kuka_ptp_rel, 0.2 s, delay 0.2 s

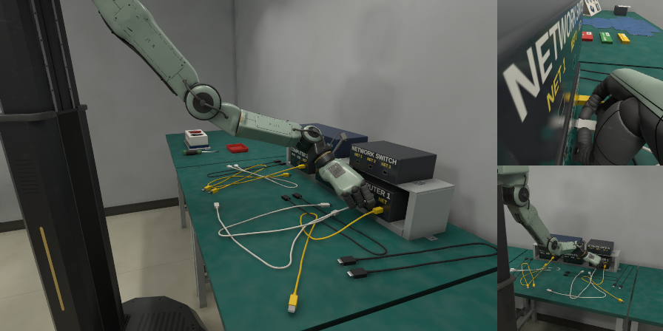R joints -2 31 44 -49 -53 122, 788 -100 840, 54 2 -84, 6 -100 2, 0, tips 17 46 127, 24 74 130, 8 54 76, -13 52 67. Torso joints 758. Base. Camera 393 -837 1211, 6 95 -30, 100 -7 -2

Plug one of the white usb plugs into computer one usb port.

PTP_REL {A1 -0.28, A2 0.01, A3 -0.51, A4 -1.36, A5 -0.04, A6 1.04}
SET_thumb({thumb_x -0.5, thumb_y -1.0, thumb_z 0.9})
